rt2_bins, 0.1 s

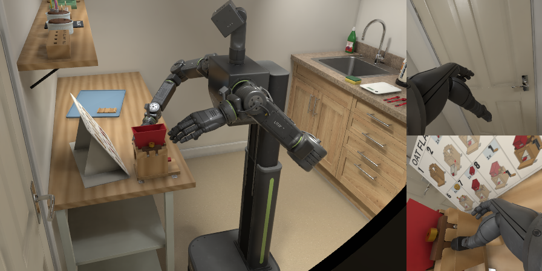R 431 -135 103, -5 99 -16, 87 -3 -49, 54, tips 11 6 105, 20 73 105, 5 73 105, -8 34 55, -18 33 50. L 390 495 453, 57 -25 -79, -79 -45 -42, 81, tips 13 10 103, 18 -89 104, 3 -90 105, -11 -90 102, -24 -88 86. Base. Camera 598 1356 924, -26 -85 -47, -96 28 2

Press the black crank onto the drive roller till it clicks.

0 128 120 129 128 128 128 80 128 128 128 128 128 128 128 128 128 128 128 128 128 128 128 128 129 128 128 128 128 0 128 128 128 128 128 128 128 128 128 128 128 128 128 128 128 128 128 128
